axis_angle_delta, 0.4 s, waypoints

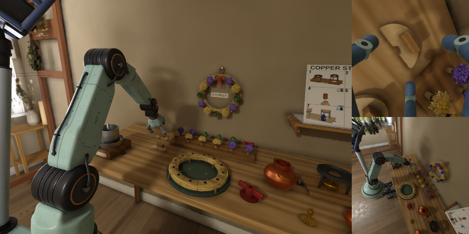R 605 3 78, 61 0 -79, 32 -91 25, 92, tips 0 -54 147, 47 27 146, -47 27 146. Base. Camera -291 -394 456, 91 29 -28, 32 -95 3

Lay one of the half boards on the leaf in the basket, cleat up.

position: 0.8 0.0 0.3; rotation: -0.07 1.00 0.00 3.3; gripper: 7.2; thumb: 0.0 1.2 0.0; index: -1.1 -0.6 0.0; middle: 1.1 -0.6 0.0
base: 0.0 0.0 0.0
